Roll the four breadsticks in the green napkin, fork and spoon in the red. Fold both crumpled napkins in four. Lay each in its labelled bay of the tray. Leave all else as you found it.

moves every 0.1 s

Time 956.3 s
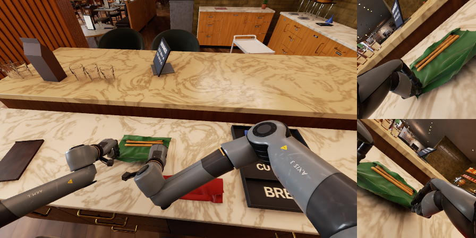C545 R476644333502595530507470595000t516539624i524551625m506551625r487548621e558573303 L424652338500600507492507401000t515462624i524451624m506450625r487452621e377575238 E506546

R501497502e500495502 L500493501504500500500
R501497502 L500493502504500499500
R500497502 L500492502505500499500
R501496503 L500492503506500500500
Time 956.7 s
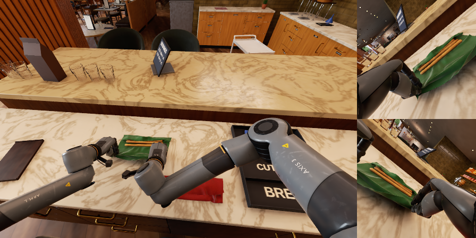C545 R477643334502595530507470595000t516539624i524551625m506551625r487548621e558572304 L424649339501599513493513401000t515462624i524451624m506450625r487452621e377576235 E506546

R501495504 L500493503506500500500
R501495504 L500494505506500499500
R501496504 L500495504506500499500
R501497504 L500496503505500500500
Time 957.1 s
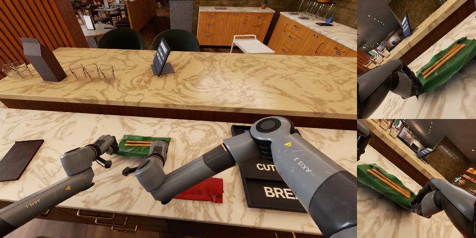C545 R477641335502596530507470595000t516539624i524551625m506551625r487548621e559571304 L424646341502597523493523403000t515462624i524452624m506450625r487452621e379580231 E506546

R501497503 L500498502503500500500
L500499501
L500499500501500500500
hold
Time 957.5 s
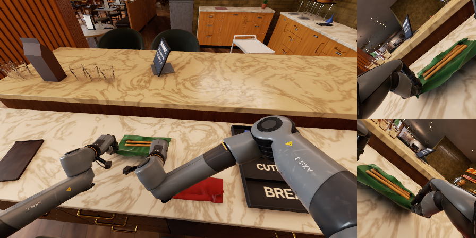C545 R477640336502596530507470595000t516539624i524551625m506551625r487548621e559570304 L424646341502597525493525403000t515462624i524452624m506450625r487452621e380581230 E506546

L500500500
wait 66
R500498502 L500498501
R501496504499500500500 L500497503
R502493507 L501495506
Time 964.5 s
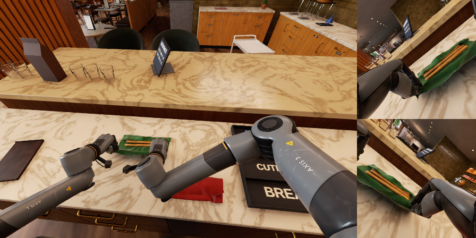C545 R477639337502596529507471595000t516539624i524551625m506551625r487548621e560570304 L424645342502597525493525403000t515462624i524452624m506450625r487452621e380581231 E506546

R502492509 L501493507e496492510
R502491511499500501500 L501492509499500500500e495490512
R502491513498500501500 L500492509
R502491513498500500500 L500493510499500500500
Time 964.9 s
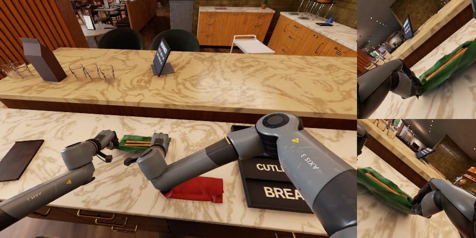C545 R478636341501596527507473596000t516539624i524551625m506551625r487548621e562567305 L424642346502597524493524403000t515462624i524452624m506450625r487452621e378578235 E506546

R502492513498500500500 L501494510499500500500
R503494513498500500500e502492502 L501495510499500500500
R503495514498500500500 L500495510499500501500
R502496514498500500500 L500496511498500501500
